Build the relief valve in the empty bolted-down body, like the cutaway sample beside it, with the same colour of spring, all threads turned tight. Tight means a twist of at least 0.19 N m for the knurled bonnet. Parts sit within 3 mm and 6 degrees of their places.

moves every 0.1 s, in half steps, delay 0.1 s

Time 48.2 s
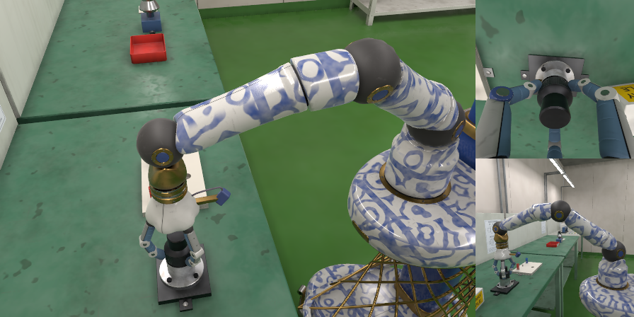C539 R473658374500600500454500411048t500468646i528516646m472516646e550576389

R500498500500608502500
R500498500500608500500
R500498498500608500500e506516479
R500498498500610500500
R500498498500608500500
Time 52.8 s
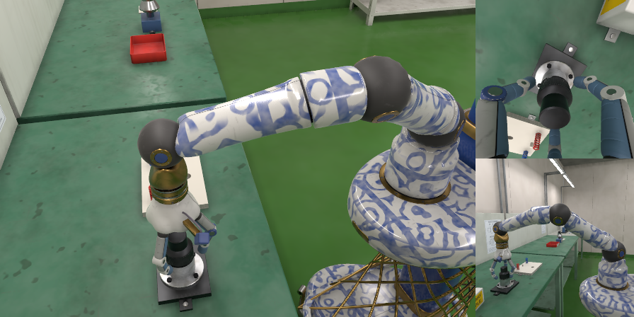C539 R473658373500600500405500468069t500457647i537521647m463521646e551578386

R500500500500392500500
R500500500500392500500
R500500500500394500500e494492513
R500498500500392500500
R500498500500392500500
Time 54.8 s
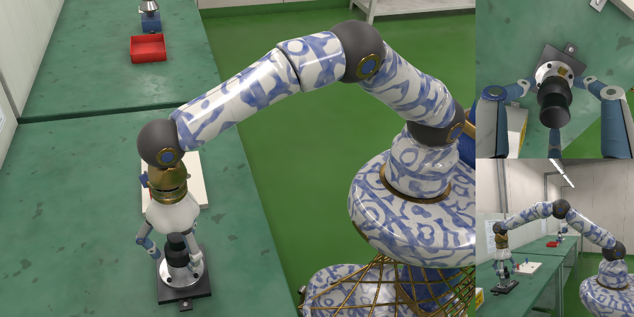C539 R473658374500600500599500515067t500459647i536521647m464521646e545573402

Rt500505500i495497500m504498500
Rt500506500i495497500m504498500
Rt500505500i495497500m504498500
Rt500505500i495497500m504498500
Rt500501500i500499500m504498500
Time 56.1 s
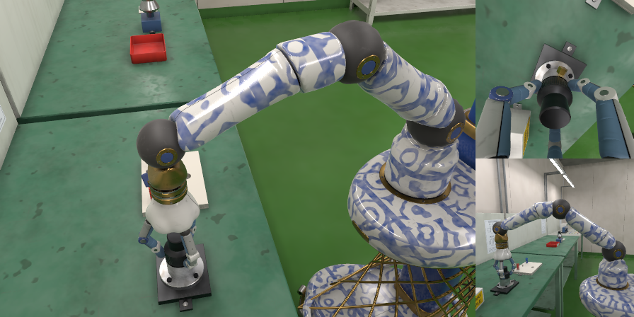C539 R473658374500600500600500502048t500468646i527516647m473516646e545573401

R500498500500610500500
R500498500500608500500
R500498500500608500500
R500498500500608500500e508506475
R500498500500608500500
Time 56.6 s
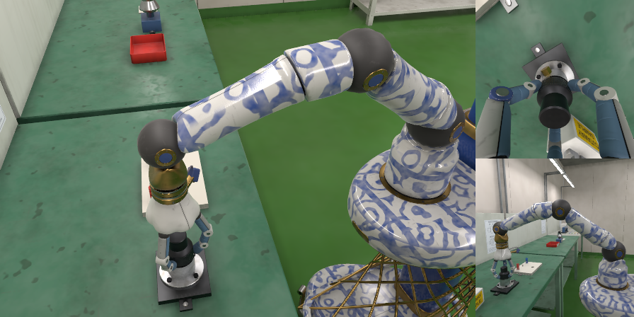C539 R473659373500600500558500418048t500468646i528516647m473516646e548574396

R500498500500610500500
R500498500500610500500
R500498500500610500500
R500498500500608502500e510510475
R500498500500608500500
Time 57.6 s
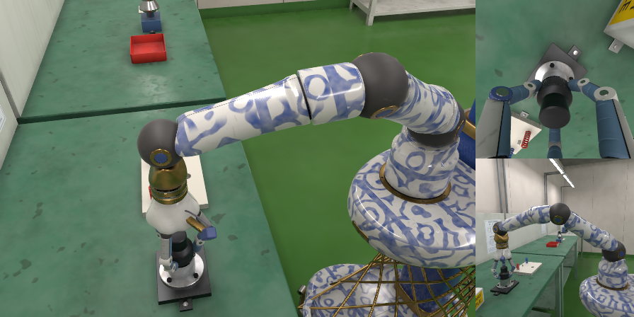C539 R473659374500600500400500490048t500468646i527516647m473516646e551580383

R500498500500608500500
R500496500500608500500
R502496500500608500500
R502498500500608500500e506518479
R500496500500608500500
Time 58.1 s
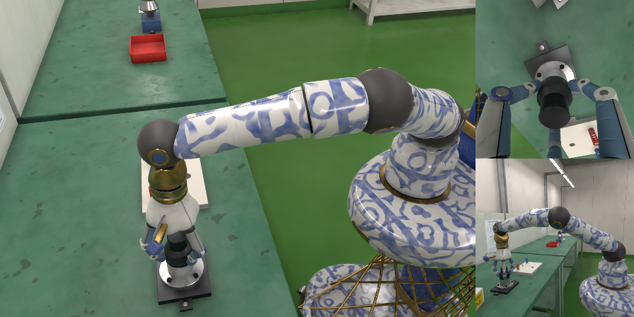C539 R473659374500600500438500578048t500468646i527516647m473516646e553584379

R500496498502610500500
R500496500500608500500
R502496500500608500500
R500496500500608500500e503518484
R500496498500610500500
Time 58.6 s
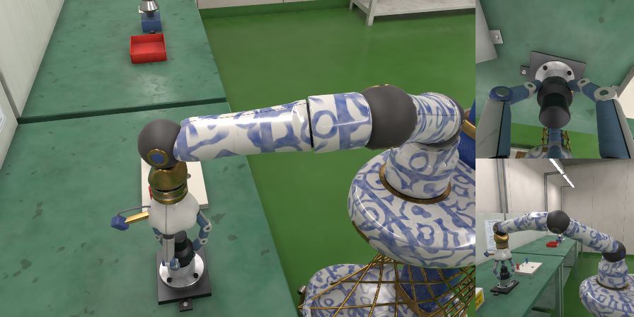C539 R473659374500600500531500595048t500468646i527516647m473516646e553588375

R502496498500608500500
R502496500500608500500
R500496500500608500500e500522488
R500496500500602500500
R500496498500566500500
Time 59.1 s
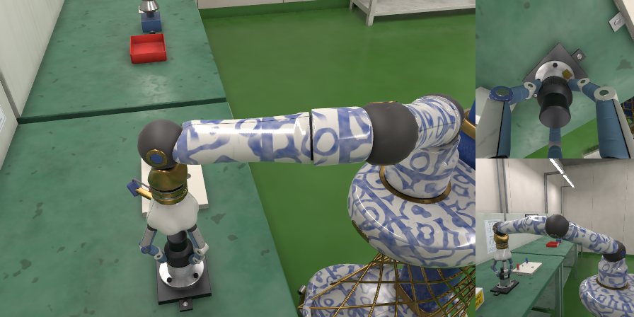C539 R472659374500600500594500535048t500469646i528516647m473516646e554592372

R500496500500526500500
hold
hold
Rt500512496i484490494m513491495
R502498500500496500500t500504499i495496499m505497499
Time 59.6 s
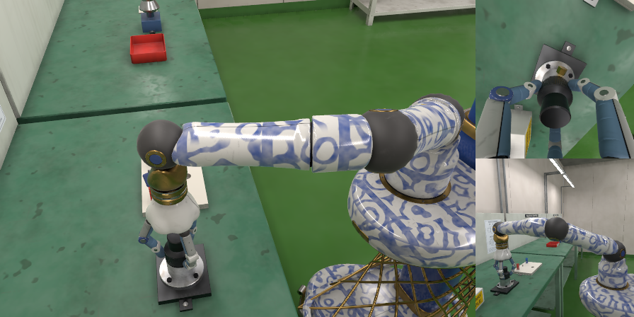C539 R472659374500600500600500506048t500468646i528516647m473516646e553593372

Rt500499500i501500500m499500500
R500500500498488500500t500499500i501501500m499501500
R500500500498452500500t500499500i501501500m499501500
R500500500500416500500t500498500i502501500m498502500
R500500500500396500500t500495500i505502500m495503500e501486508
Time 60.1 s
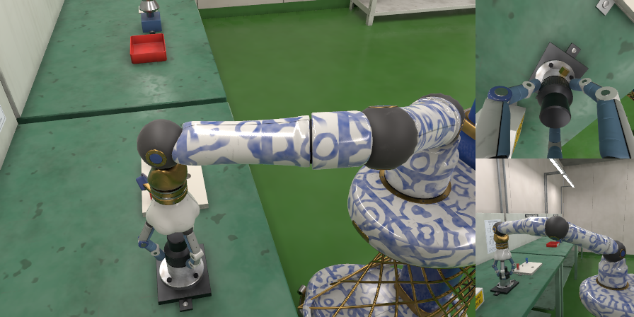C539 R473659373500600500592500539053t500465647i530518647m471517646e553591373

R500500500500392500500t500491500i507504500m493504500
R500500500500390500500t500493500i506503499
R502498500500392500500i503502499
R500498502500392500500t500499500e500488510
R500498502500394500500m499500500
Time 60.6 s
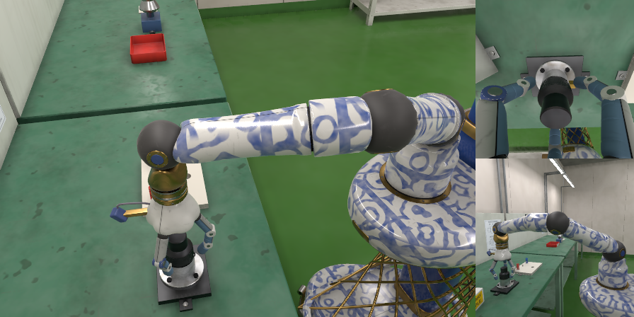C539 R473659374500600500518500598069t500457647i537521646m464521646e553587376

R500500500500392500500
R500500500500390500500
R500500500500390500500
R500498500500392500500e498486514
R502498500500392500500
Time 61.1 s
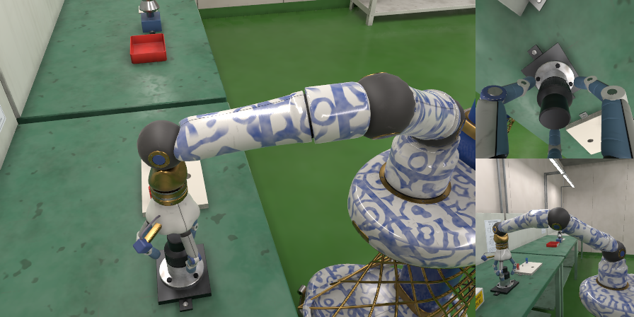C539 R473659373500600500427500568069t500457647i537522646m464521646e552583380

R500498500500394500500
R500500502500392500500
R500500502500392500500e495488515
R500500500500392498500
R500500500500394498500
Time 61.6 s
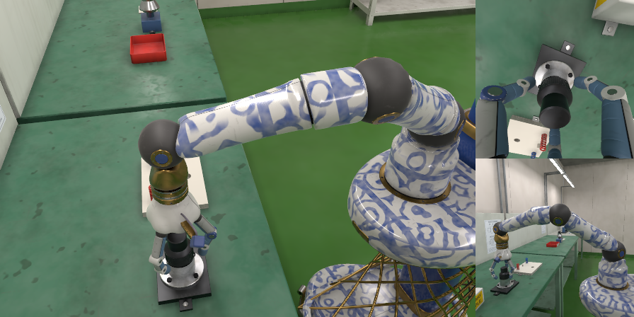C539 R473659373500600500403500476069t500457647i537522646m464521646e551579384

R500498502500392500500
R502498500500392500500
R500498500500392500500e495490515
R500500500500394500500
R500500500500392500500
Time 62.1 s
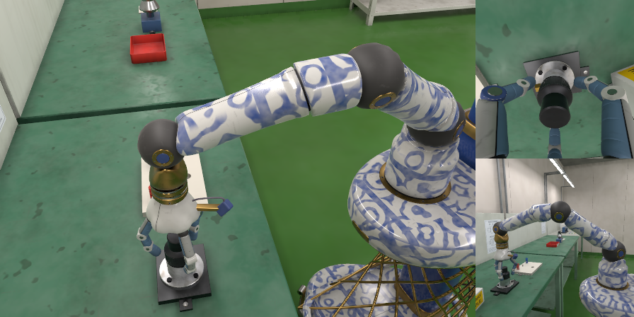C539 R472659374500600500457500410069t500457647i537522646m464521646e550576389

R500500500500394500500
R500500500500392500500
R500500500500392500500e493496517
R500498500500392500500
R500498500500392500500
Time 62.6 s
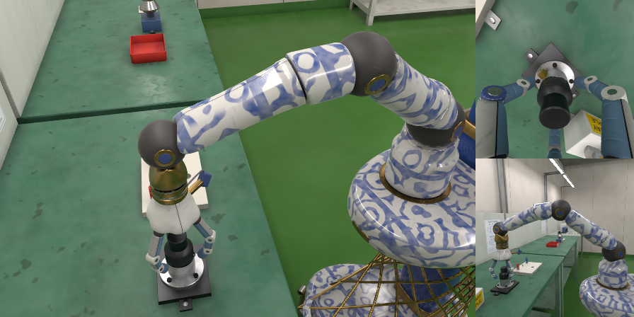C539 R473659373500600500560500420069t500457647i537522646m464521646e548574395

R500498502500392500500
R500500502500392500500
R500500500500392500500
R500500500500400500500e496496513
R500500500500436500500
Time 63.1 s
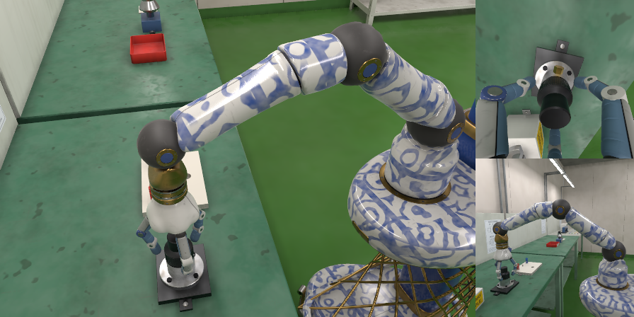C539 R473659373500600500600500497069t500457647i537522646m464521646e546573400

hold
hold
hold
Rt500505500i496497500m504498500
hold
Rt500505500i496497500m504498500
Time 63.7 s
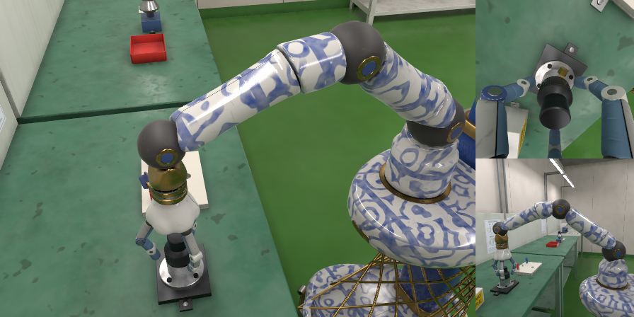C539 R473659374500600500599500515068t500458647i536521646m464521646e546573401

Rt500505500i496498500m504498500
Rt500505500i496498500m504497500
Rt500505500i496498500m504497500
Rt500505500i496498500m504498500
Rt500501500i496498500m504498500
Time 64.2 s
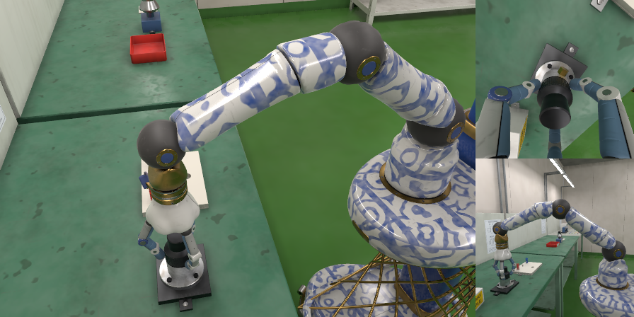C539 R472659374500600500599500515051t500467647i529517647m471517647e546573401

Rt500505498i494497498m506497498
Rt500515495i482489493m518489493
Rt500525490i471483485m529483485
R502498500t500526488i469482482m532482482
R502498500500522500500i469483483
R502498500500564500500
R502498500500596500500t500525489
R502498500500606500500
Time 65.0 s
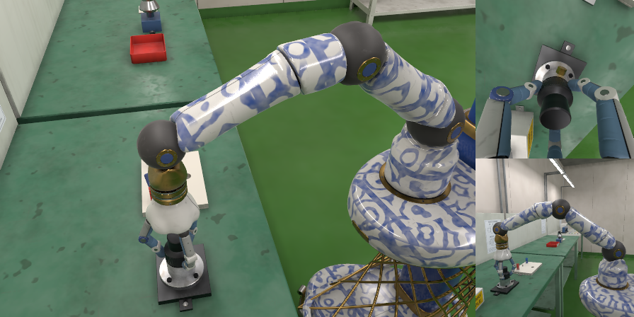C539 R472659374500600500599500485047t500470646i528516646m473516646e546573399

R502498500500606500500
R502498500500608500500e511508473
R502496498500608500500
R502496498500608500500
R500496498500606500500
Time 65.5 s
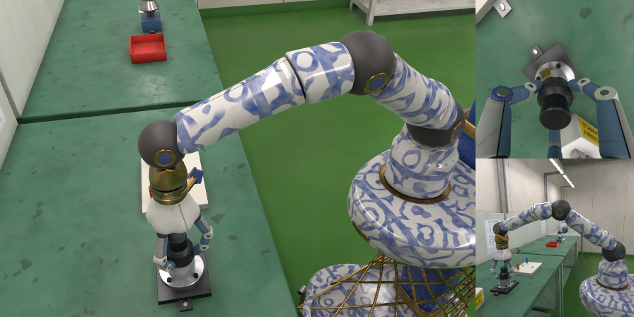C539 R473659374500600500543500409047t500469646i528516646m473516646e549575393

R500496498500606500500
R500496498500606500500
R500496498500608500500e508510475
R500496498500608500500
R500496498500606500500
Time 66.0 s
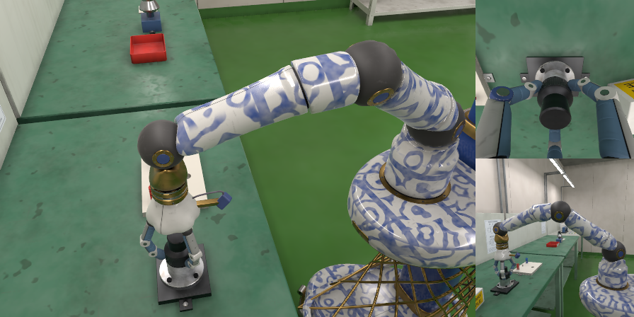C539 R473659374500600500449500414047t500469646i528515646m473516646e550577388

R500496500500608500500
R500496498500606500500
R500496498500606500500e506514477
R500496500500606500500
R500496500500606500500
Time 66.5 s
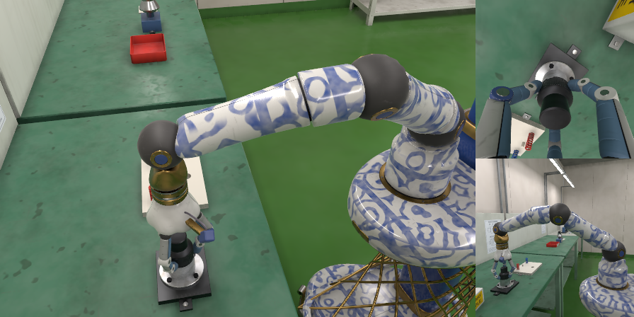C539 R473659374500600500400500495047t500469646i527516646m472516646e552580383

R500496500500606500500
R500496500500606500500
R500496500500608500500e505518481
R500496500500608500500
R500496500502606500500
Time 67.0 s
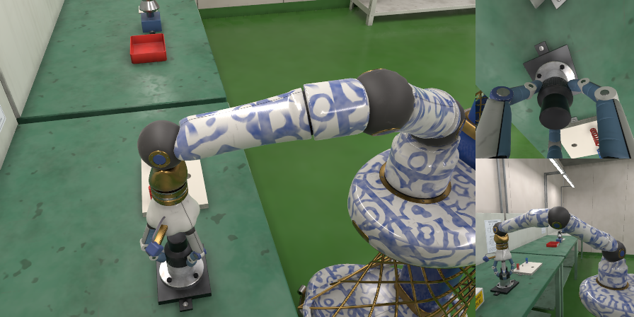C539 R473659373500600500433500574047t500470646i528516646m473516646e552583379

R500496500500606500500
R500496500500608500500e503518484
R500494500500608500500
R500494500500606500500i468484483m530481483
R502494500500608500500
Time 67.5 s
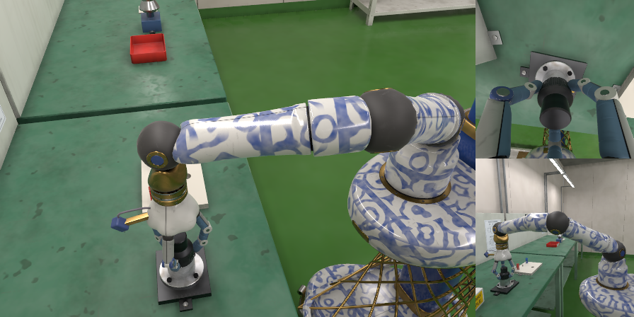C539 R472659373500600500523500597047t500470646i528516646m473516646e553588375

R502494500500606500500e504518487
R502494500500600500500
R502494500500588500500
R502494500500572500500
R502494500500556500500
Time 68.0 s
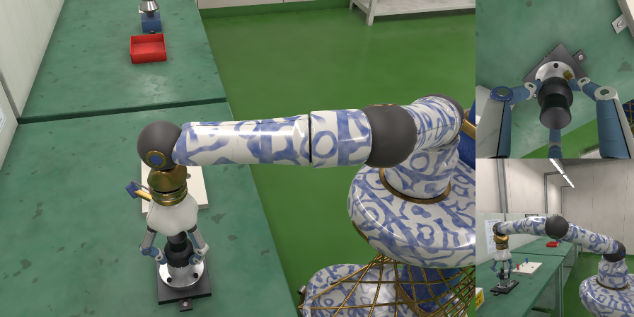C539 R472659373500600500591500541047t500470646i529515646m474517646e553592372

R502494500500542500500
R502494502500532500500i465488482m526478483
R501494504500522500500i462491482m523476484
R501494504i460493482m521474484
R501494504500506500500
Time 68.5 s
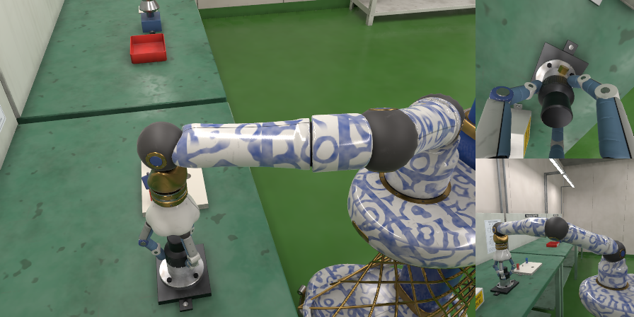C539 R472659373500600500600500508047t500469646i533511646m479520646e554593372

Ri460494482m520472484
hold
R501494504500506500500t500513496i478495493m512486493
R501494504500508500500t500499500i500499500m501500500
R501494504500510500500i501500500m499500500
R501494504t500499500i501501500m499500500
R502488502t500499500i501502500m499500500
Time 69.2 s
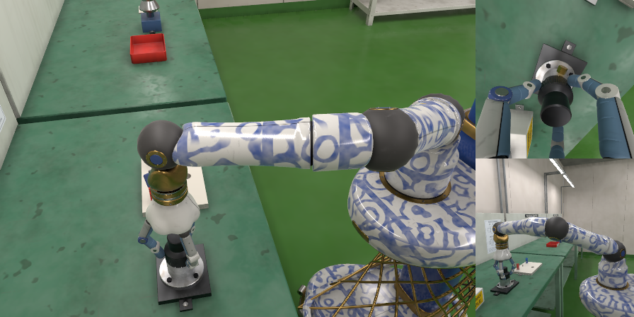C539 R472659373500600500600500504052t500467646i534511646m476522646e554593372

R502476502500502500500t500498499i502502500m499500499
R500456502500502500500t500492499i506507500m490502499e501490506
R500434500t500485500i509510500m482505500e499490508
R504418501t500486500i509510500m482504500e499490508
R514408502t500491501i505507500m489502501e503486507
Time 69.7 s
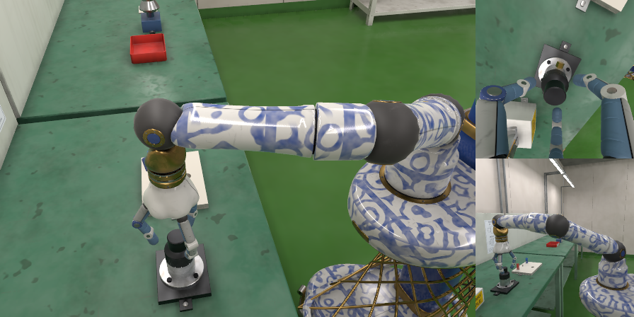C539 R473648373500600500600500502074t500455646i541520647m464525646e554591373

R522406504e509478506
R528414505i500502500e515470507
R528432505
R524454504m500499500
R516472503
